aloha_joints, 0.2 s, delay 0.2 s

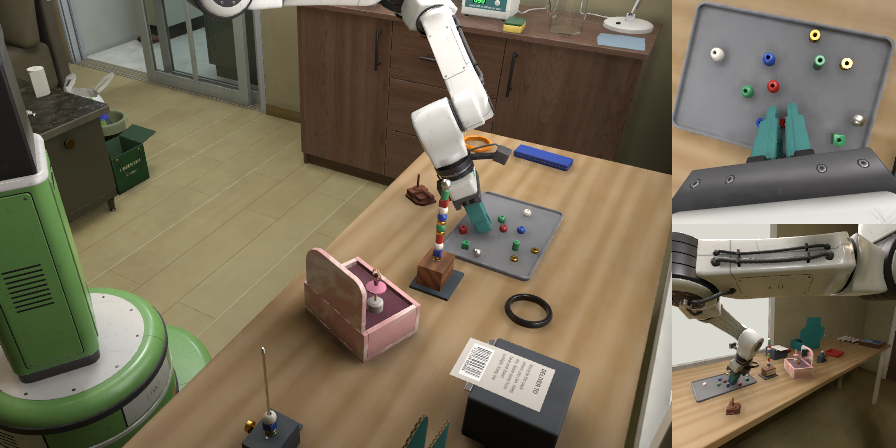R joints -4 87 117 104 -48 -57 95, 714 -333 784, 40 -27 -87, -55 -83 0, 11. Torso joints 394. Base. Camera 60 -1052 1413, 36 75 -56, 90 -43 0
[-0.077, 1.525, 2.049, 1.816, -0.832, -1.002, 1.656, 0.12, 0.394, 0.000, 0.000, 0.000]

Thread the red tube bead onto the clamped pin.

[-0.086, 1.562, 2.023, 1.846, -0.871, -1.018, 1.665, 0.09, 0.394, 0.000, 0.000, 0.000]
